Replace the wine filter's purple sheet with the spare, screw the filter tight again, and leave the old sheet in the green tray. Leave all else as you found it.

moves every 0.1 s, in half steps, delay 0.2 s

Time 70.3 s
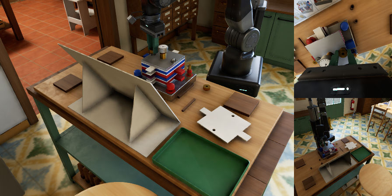C538 R497618484500600500437500577027e578523511

R502500501500384500500
R502500501500384500500
R502500501500384500500
R502500501500384500500
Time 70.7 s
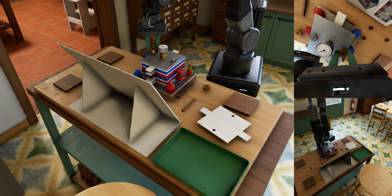C538 R497618484500600499400500503027e577523511

R502500501500384500500
R502500501500384500500
R502500501500384500500
R502500501500384500500
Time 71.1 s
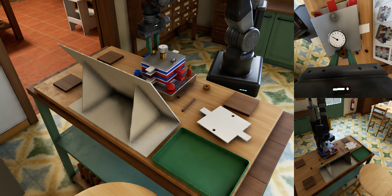C538 R497618484500600500433500426027e577523511

R502500501500392500500
R502500501500432500500
hold
R502500501500496500500
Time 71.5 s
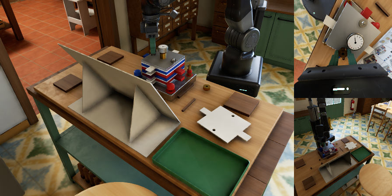C538 R497618484501600500505500400027e577523511

hold
hold
R502500501500500500512
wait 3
R502498501500508500500
